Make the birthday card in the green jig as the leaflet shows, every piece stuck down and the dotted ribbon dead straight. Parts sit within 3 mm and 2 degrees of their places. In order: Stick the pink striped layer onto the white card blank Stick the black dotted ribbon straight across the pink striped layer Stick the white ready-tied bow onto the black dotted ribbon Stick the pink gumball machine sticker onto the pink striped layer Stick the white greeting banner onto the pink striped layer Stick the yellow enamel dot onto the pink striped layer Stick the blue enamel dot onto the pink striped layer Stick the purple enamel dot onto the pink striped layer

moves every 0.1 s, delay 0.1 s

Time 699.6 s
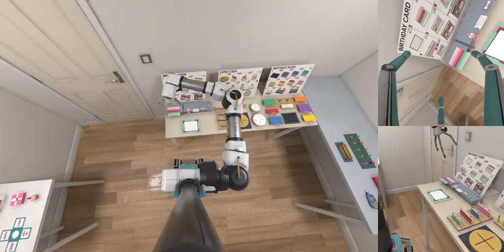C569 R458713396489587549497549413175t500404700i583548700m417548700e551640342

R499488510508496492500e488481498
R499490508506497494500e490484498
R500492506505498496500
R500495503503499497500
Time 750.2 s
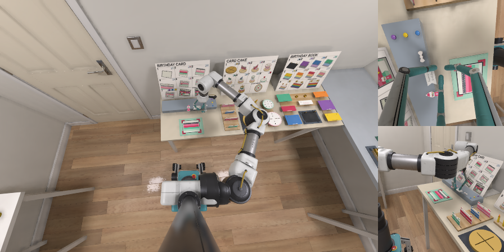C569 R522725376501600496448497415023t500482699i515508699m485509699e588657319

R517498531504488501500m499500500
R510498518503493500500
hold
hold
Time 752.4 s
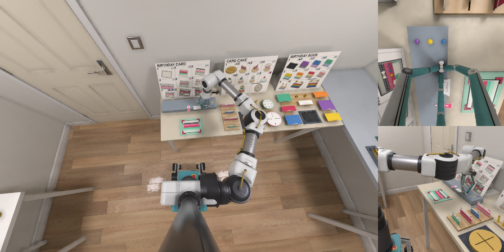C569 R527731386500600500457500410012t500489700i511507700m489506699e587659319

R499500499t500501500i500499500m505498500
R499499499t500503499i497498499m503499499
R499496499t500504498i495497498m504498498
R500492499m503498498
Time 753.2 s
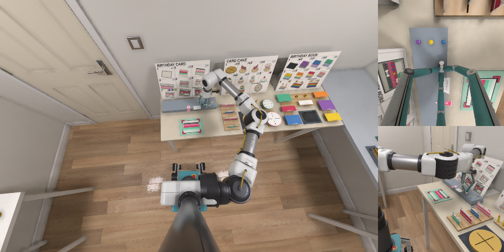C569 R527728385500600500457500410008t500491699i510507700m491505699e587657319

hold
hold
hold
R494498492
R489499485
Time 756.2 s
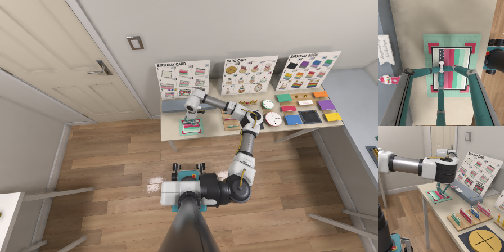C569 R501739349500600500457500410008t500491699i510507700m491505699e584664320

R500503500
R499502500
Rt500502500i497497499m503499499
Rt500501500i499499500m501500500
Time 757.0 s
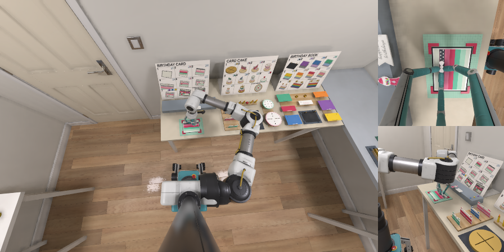C569 R501740350500600500457500410011t500489699i511507699m490506699e584665320

Rt500497500i504502501m496502501
hold
Ri504502501m495502501
hold
Ri502501501m495503502
hold
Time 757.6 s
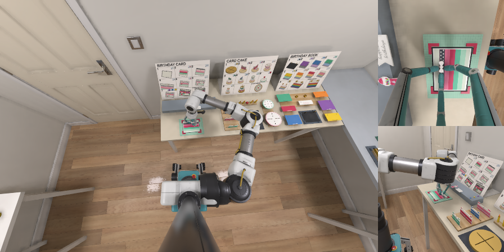C569 R501740350500600500457500410017t500486699i514509700m487507699e584665320

Rm495502502
Rm495502502
hold
R499500499
R500499499m495503502
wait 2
R499500499t500504501i495497500m499501501
Rt500504500
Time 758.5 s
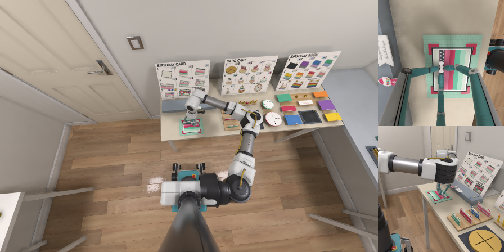C569 R501740350500600500457500410017t500487699i514509700m486508699e584664320

Rt500505500i495496499m501500500
Rt500506500i499499499m500501500
hold
Rt500506500
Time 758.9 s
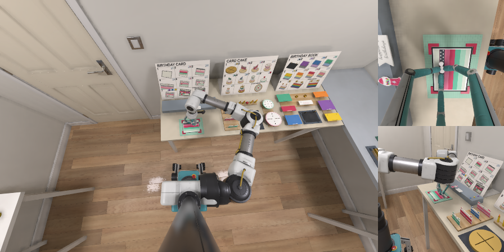C569 R501740350500600500457500410011t500494700i512508700m487508699e584664320

Rt500502498i495496498m503498499
Ri494495498m504497499
R499500499i495496498m503498499
Rm501500500
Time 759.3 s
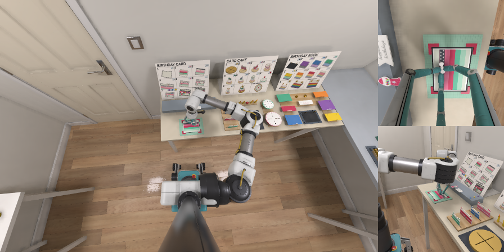C569 R501740350500600500457500410009t500494699i511507700m489506699e584665320

R499499500
R499497500
R499496499
R499495499t500502500i496495499m501501500
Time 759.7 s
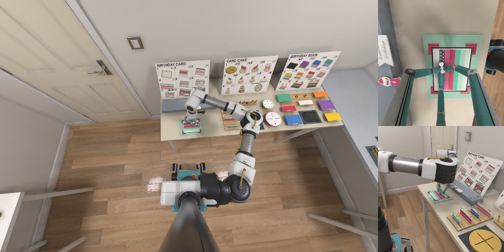C569 R501739350500600499457500410009t500494699i511508700m489506699e584664320

R499495499
hold
hold
hold
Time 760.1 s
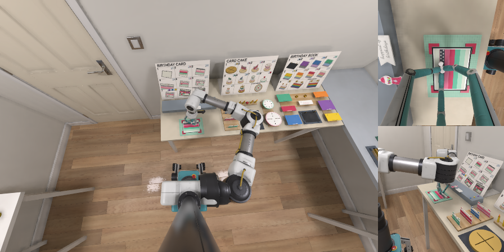C569 R501739350500600500457500410009t500493699i511506700m489507699e584664320

R500499499500503500500
R500499499500507500500
R500499499500511500500
R501499500501514500500
R501499500501514500500
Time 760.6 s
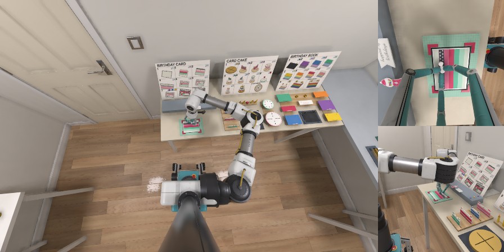C569 R501739350500600499451500413009t500493699i511506700m489507699e584664320

R501499500500512500500
R500499499500508500500
hold
hold
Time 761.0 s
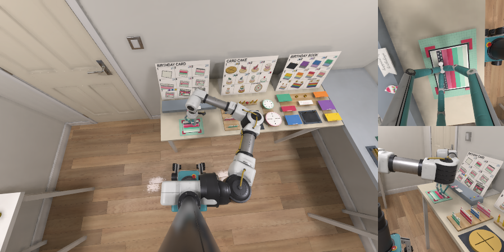C569 R502739350500600500440500420009t500493699i511506700m489507699e585665320

hold
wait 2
R499500499i496496498m500499500
hold
Rt500502499i497497498
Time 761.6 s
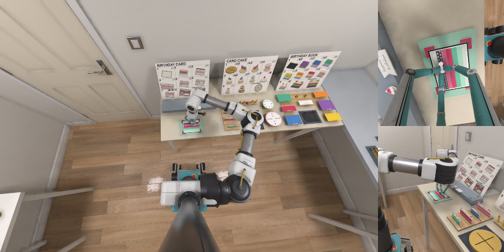C569 R502739350500600500439500420009t500493699i511506700m489507699e585665320

Rt500501500i499499500m500501500
Rt500499500i501500500
Ri501501500m499501500
Rt500498500i502501500m498501500
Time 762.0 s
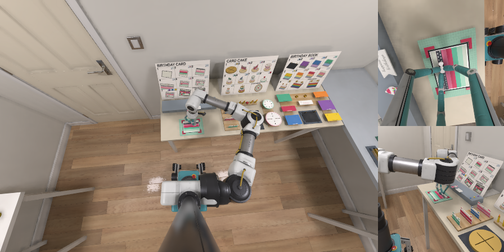C569 R502739350500600500439500420011t500492700i512507700m489507699e585665320

Rt500497500i502501500m497502500
Rt500495500i503501500m497502500
Rt500494500i501500500m498501500
Ri499500500m500499500
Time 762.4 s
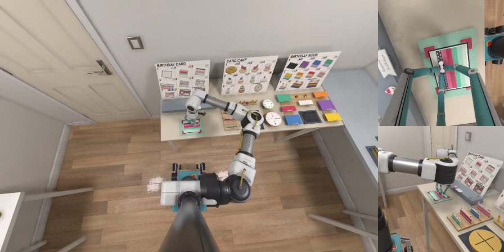C569 R502739350500600500439500420018t500488700i515508700m485509699e585665320

Rm502498501
hold
hold
hold
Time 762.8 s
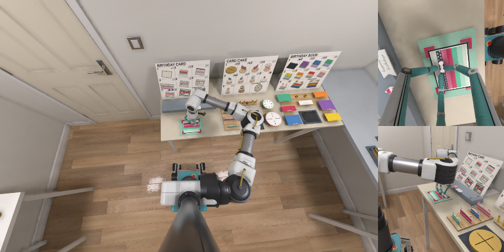C569 R502739350500600500439500420018t500485700i514508700m487507700e585665320

R499499499500498500500t500498500i501501500m498501500
R498499498500496500500
R498499498500493500500
R498499498500490500500
R498499498500489500500
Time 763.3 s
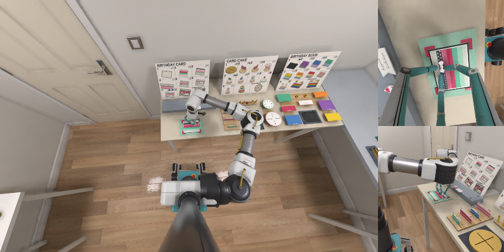C569 R501739350500600500443500418021t500483700i514509700m485509700e585665320

R498500498500489500500
R499500498
R499501498500495500500
hold
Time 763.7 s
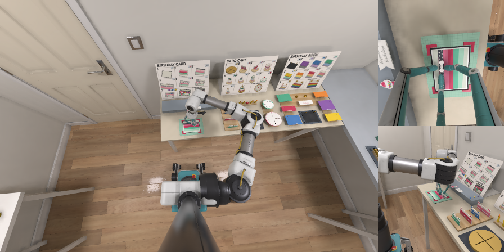C569 R501739349500600500452500412021t500483700i515509700m485509700e585665320

hold
hold
Rt500503500i497498500m504498500
Rt500505500i495497500m505497500
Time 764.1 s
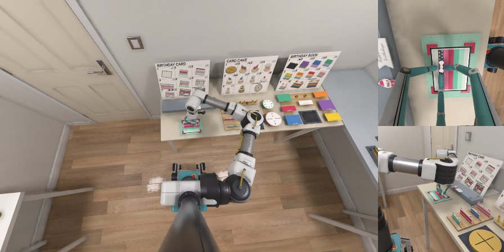C569 R501739349500600500454499411020t500483700i514508700m486508700e585665320

Rt500505500i495497500m505497500
Rt500505500i495497500m505497500
Rt500505500i495497500m505497500
Rt500501499i498498499m502499499
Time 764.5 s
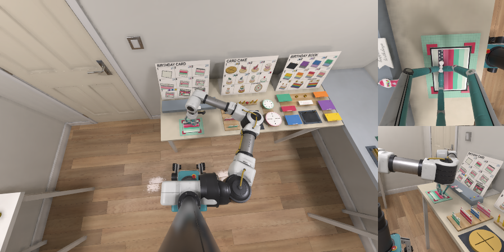C569 R501739349500600500454499411009t500489700i509506701m490505701e585665320

Rt500503498i495497497m505497497
hold
Rm504498498
Rm504498499
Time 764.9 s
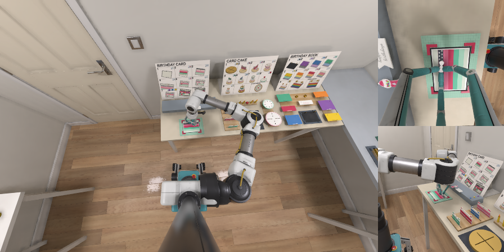C569 R501740349500600500454499411008t500489699i509506700m491505699e585665320

hold
hold
R499498499
R499497499
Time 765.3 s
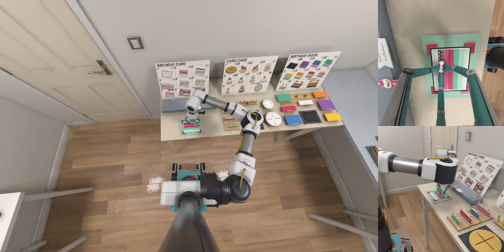C569 R501739349500600500454499411009t500489699i509506699m491505700e585665320

R499497499500497499500
R498498498500494500500
R497499498500491500500
R497499498500491500500
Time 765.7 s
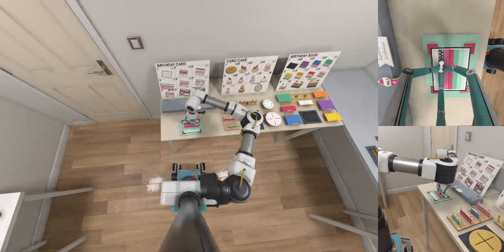C569 R501739349500600500458499409009t500489699i509506699m491505700e585665320

R498500498501493500500
R499501499
hold
R500502499
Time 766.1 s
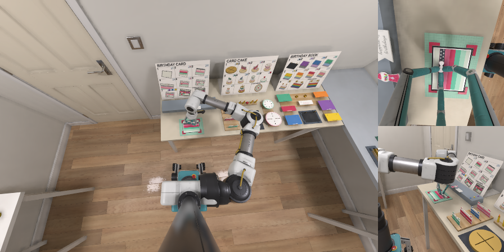C569 R501739349500600500464500407009t500489699i509506699m491505700e585665320

R499501499
hold
hold
Rt500501500i498498500m502499500
Rt500501500i499500500m500500501
